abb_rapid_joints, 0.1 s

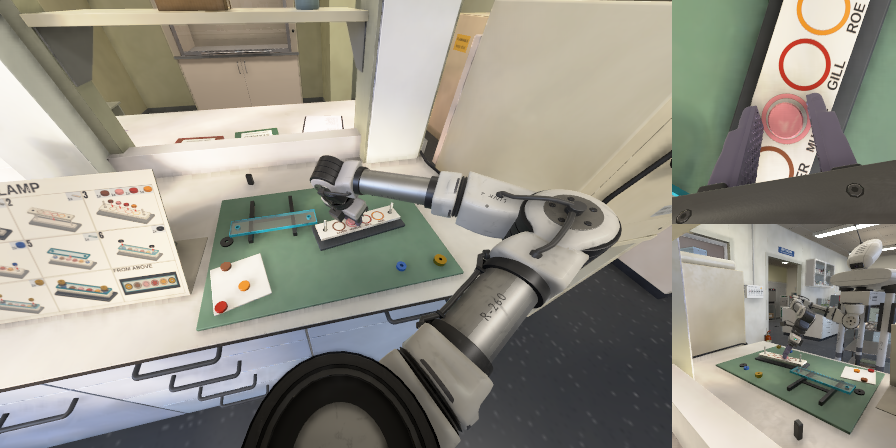R joints 56 106 -90 122 -103 87 103, 728 -23 57, 36 -27 -89, -60 -80 0, 34. Torso joints 624. Base. Head 3 46. Camera 251 4 518, 70 3 -71, 5 -100 0
MoveAbsJ [56.5,105.5,-90.4,121.7,-103.3,87.3,103.4], vmax, fine, tool0;
g_MoveTo 34.4;
Set_torso [624.4];
Set_base [0.0,0.0,0.0];
Set_head [2.7,45.6];

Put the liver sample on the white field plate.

MoveAbsJ [56.8,106.5,-88.6,121.8,-101.6,87.8,102.2], vmax, fine, tool0;
g_MoveTo 40.4;
Set_base [-0.1,-0.2,0.0];
Set_head [2.9,45.5];
